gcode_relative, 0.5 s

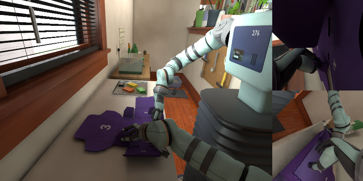R 390 -12 51, 34 1 -94, -3 100 0, 42, tips 13 12 104, 18 66 105, 3 67 105. L 506 99 24, 76 6 -64, -13 99 -6, 0, tips 6 -38 102, 18 -41 104, 2 -50 107. Base. Camera 433 537 424, 6 -92 -40, -100 -8 2

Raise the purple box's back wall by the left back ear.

T1 G91 G1 X13.2 Y0.1 Z-1.4 A0.0 B0.0 C0.0 S41.7
T2 M100 (thumb) 2.6 0.1 -0.9
T2 M100 (middle) -0.2 1.1 -1.3
